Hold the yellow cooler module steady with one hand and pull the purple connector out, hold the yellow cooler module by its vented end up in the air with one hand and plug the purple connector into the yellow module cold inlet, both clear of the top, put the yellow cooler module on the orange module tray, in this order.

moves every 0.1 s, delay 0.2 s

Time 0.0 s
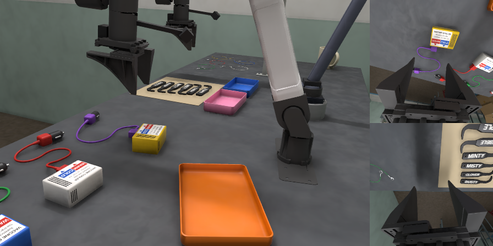C522 R506552570500600500479500402075 L475551424500600500480500402075

hold
L500501499500498500500
L500502499500495500500
L501503498500491500500
L501504496499486500500
L502505494499482500500
L502506493499479500500
L502506492499478500500
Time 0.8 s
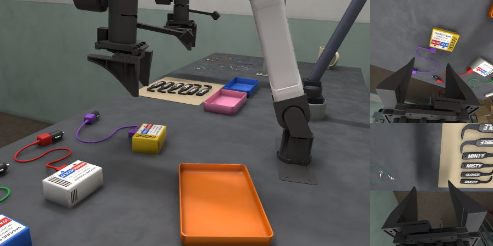C522 R506552570499600500479500402075 L476553424501600500490500401075

L501506492499478500500
L501506491499478500500
L501506491499478499500
L501506492499478499500
L501506492499478500500
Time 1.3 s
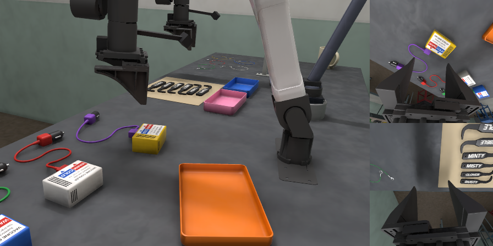C522 R506552570499600500479500402075 L477556420502600499524499403075

L501505492499478500500
L501505492499478500500
L502506492498478500500
L502507492498478500500
L502506492499478500500
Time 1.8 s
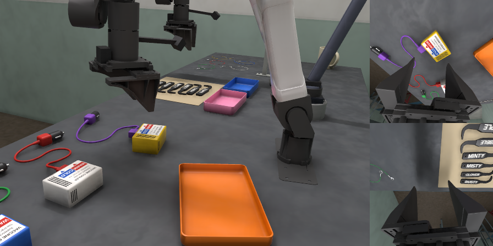C522 R506552570499600500479500402075 L478558417504600499556497417075

L501506491499478500500
L502506491499478500500
L502506492499478500500
L502506493499478499500
L502507493499478499500
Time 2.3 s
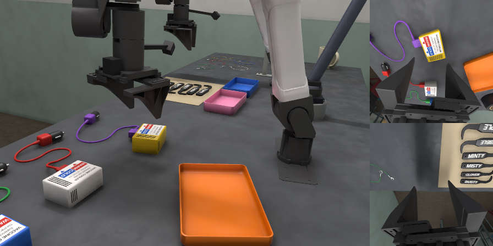C522 R506552570499600500479500402075 L479562413505600499581495442075

L502507493499479500500
L501506493499479500500
L501504494499483500500
L501503495499488500500
L500502497500492500500
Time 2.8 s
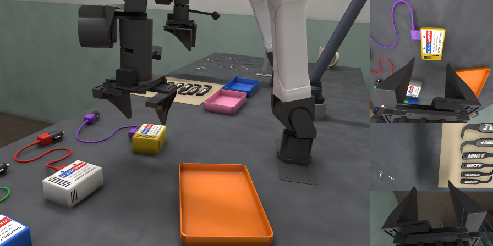C522 R506552570499600500479500402075 L480565410506600499596494473075

L500501498
hold
hold
L499501500
L498505500
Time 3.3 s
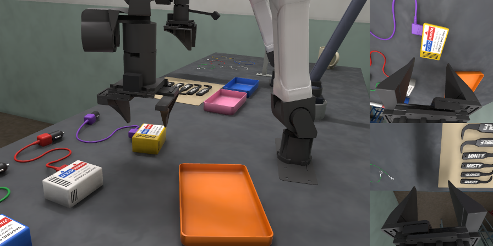C522 R506552570499600500479500402075 L481566409507600500598493484075

L498511501500498500500
L498519500
L498524500500498500500
L498526500
L498525499
L499520499
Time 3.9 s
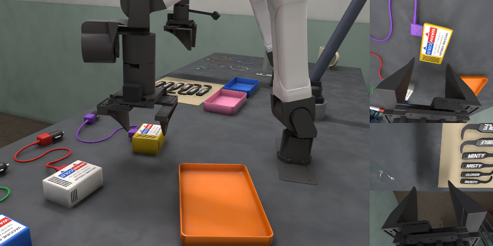C522 R506552570499600500479500402075 L480572409507600499599493486075

L499514500
L500508501
L500504500
hold
L499501500501499500460
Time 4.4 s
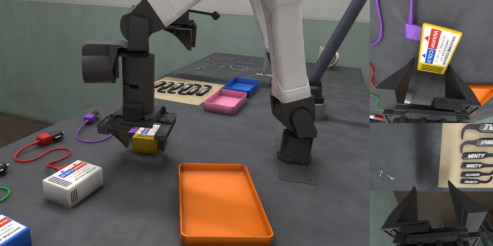C522 R506552570499600500479500402075 L480580408507600499599493486075

L499501500501499500460
L499501500500499500460
L499501500500499500490
L499501500500499500490
L500500500500500500490
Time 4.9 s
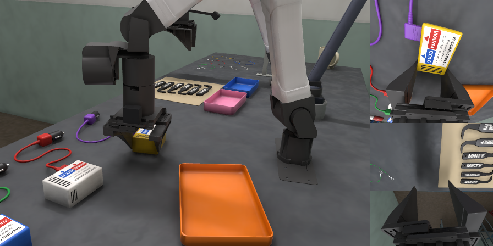C522 R506552570499600500479500402075 L480580408507600500599493487054

hold
hold
L499501500
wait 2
R499499492497500501496 L500496500501502501500
R498498482494499502491 L499490501502505501500
R496497467489498503500 L500480503503509502500
R494496453484497504496 L500473505504513504500
R494494444481497505500 L501473510506516504500
R494493439480497505495 L502477516507518504500
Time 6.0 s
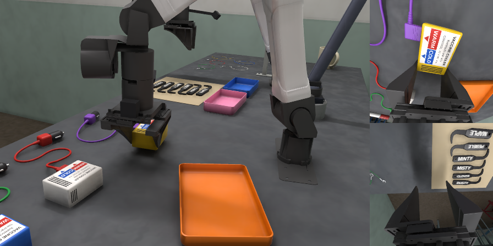C522 R505551562498599490481490402062 L480576409506600501598495479054

R494493437479497506500 L504482523507519504500
R493493437479497506496 L505486528507519504500
R493495437478497505500 L506489531507520504500
R493496438478497505495 L506490531507520504500
R494495439479496505500 L505490531507520505500
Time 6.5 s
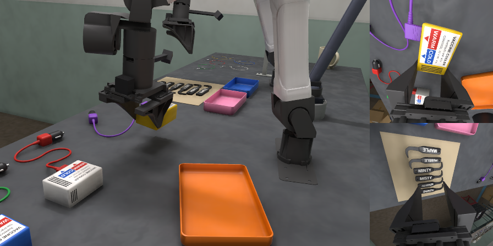C522 R503549533492590458488457411053 L480567417500600509587504452054

R494493438479496506496 L505491532508519505500
R495494438479497506500 L505491531508519505500
R497495438479497505500 L505491530507519505500
R497495441479496505500 L505491530507520505500
R496495443479496505500 L505491531507519505500
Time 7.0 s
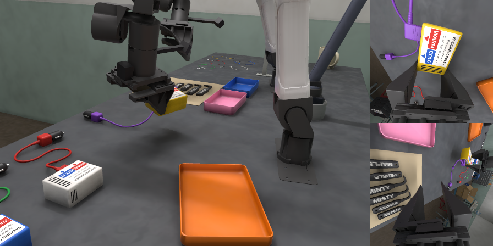C522 R501547504489569429497428430044 L483564431497598519567516428054

R494499446479496505500 L506491533508520504500
R493504451481497504497 L506491533508519504500
R496506464486497502497 L506491532507519504500
R498504476491498501500 L506491529506517504500
R500503487495499501500 L504493523505514503500
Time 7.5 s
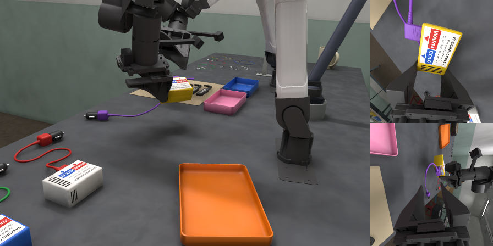C522 R499547479489543410507410456041 L485561444497596529541527413054

R500501493 L503494516505509502500
R501501497 L502496510503505501500
L501498506502503500500
hold
hold
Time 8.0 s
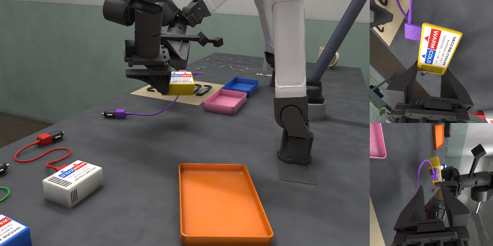C522 R499547474489537408508408462041 L486558452498594534524533409054

L501498502
hold
R500500499
R501501495499499499500
R501502490498498500494
R500504482497498500500
R498506476497498500497
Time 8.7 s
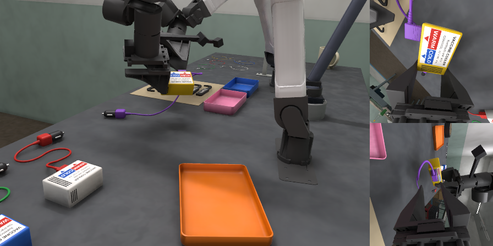C522 R499548473490537408508408462040 L485558452498594534524533409054

R498507474497499500500
R497507477
R498506483
R498504489
R499502494
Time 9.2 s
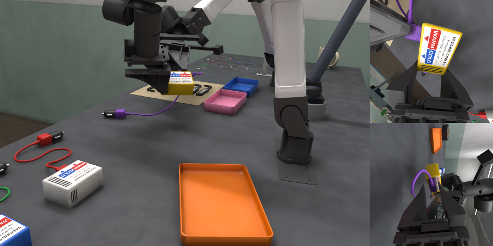C522 R499551463492533406509406466032 L485558452498594534524533409054

hold
hold
R498501499500500500468
hold
R499501500
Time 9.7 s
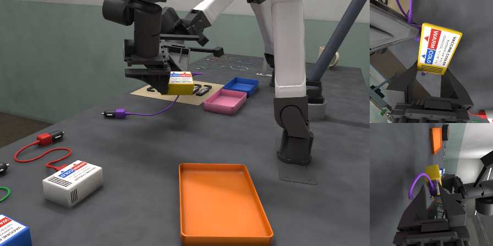C522 R499551461492533406509406466030 L485558452498594534524533409054

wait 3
R497500501500501500500 L504502492497502499500
R494497503500501501500 L507506482492504498500
R493495505499501502500 L510509474487507498500
R492494507 L512511468483509498500
R491492510498502503500 L513512463481510498500
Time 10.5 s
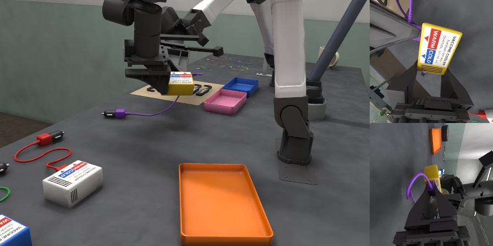C522 R499551462493533406509406466014 L485559451498595532524532408054

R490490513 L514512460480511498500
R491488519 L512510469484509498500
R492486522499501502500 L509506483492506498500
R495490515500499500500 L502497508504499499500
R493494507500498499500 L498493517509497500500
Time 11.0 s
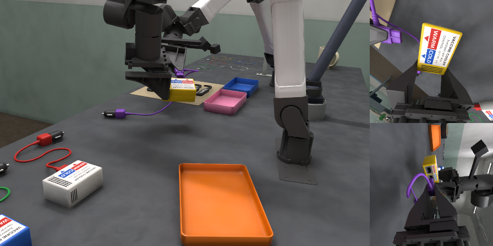C522 R496548467490532406510406467014 L487561446500597523520522405054

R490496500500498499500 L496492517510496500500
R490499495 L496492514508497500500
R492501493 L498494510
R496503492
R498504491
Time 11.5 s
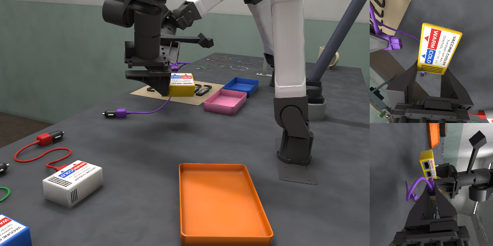C522 R492546468492532406510406467014 L486559451499594533523533408054

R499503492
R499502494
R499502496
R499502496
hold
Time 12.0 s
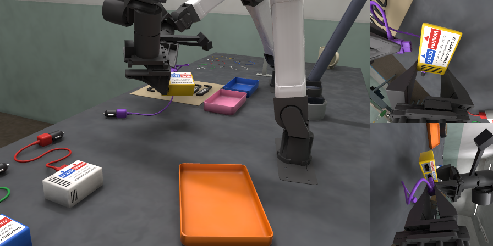C522 R491548465493533406509406467014 L486558452499594534523533408054

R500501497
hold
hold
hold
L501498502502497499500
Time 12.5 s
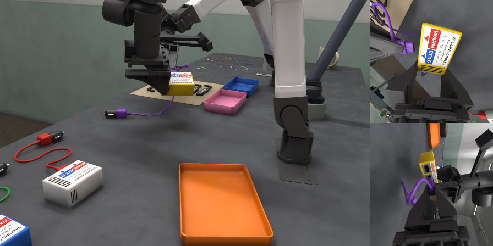C522 R492548464493532406510406467014 L486558452499594534523533408054

L502498502502494498500
L505498501502490497500
L506499501502489496500
L506499501502489496500
L504499502502491497500
hold
